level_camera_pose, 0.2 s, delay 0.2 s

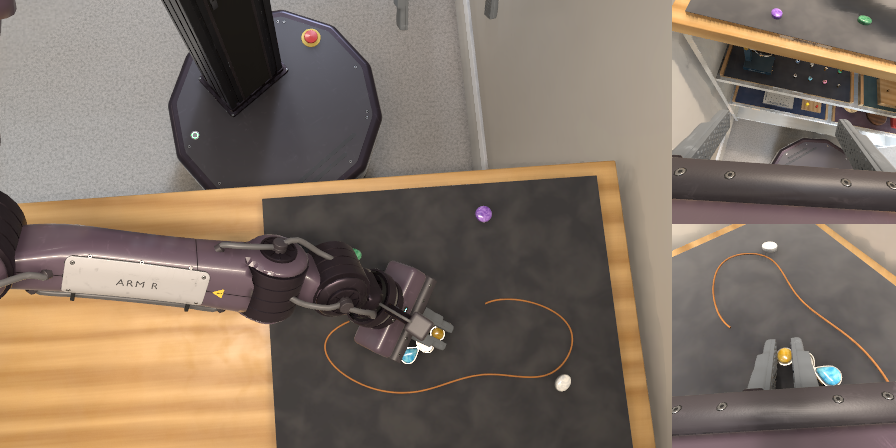R 150 806 -40, 68 66 -32, -43 0 -90, 14. L 157 732 375, 6 73 -68, -98 -7 -17, 110. Base. Camera 840, 2 99 13, 100 -2 0
R538701240568566468457500410014 L539683344506573432402493483110 B500500500

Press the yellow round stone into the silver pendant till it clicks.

R538702240568566468457500410029
